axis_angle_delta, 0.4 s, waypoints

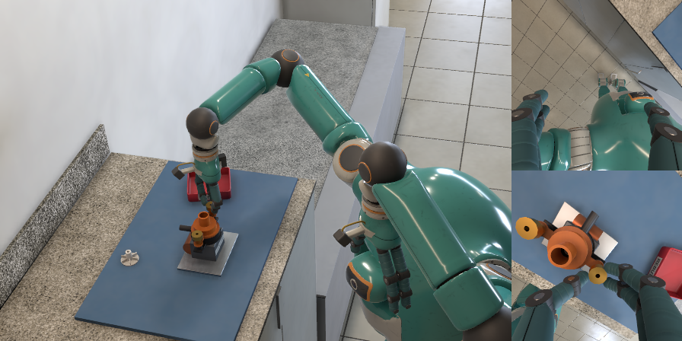R 349 -410 1047, 1 0 -100, -1 -100 0, 19, tips 0 -19 145, 12 18 147, -12 16 146. L 247 177 1300, 0 0 -100, 0 -100 0, 126, tips 0 75 145, 12 -74 147, -12 -74 147. Base. Camera 763 991 2288, -28 -73 -62, -91 40 -6

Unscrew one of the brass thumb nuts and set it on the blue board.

right position: -0.1 0.0 0.0; rotation: -0.01 0.00 1.00 51.8; gripper: 0.0; thumb: 0.0 2.7 -1.4; index: 0.0 -2.1 -0.9; middle: 0.0 -1.9 -0.9
left position: 0.0 0.0 0.0
base: 0.0 0.0 0.0
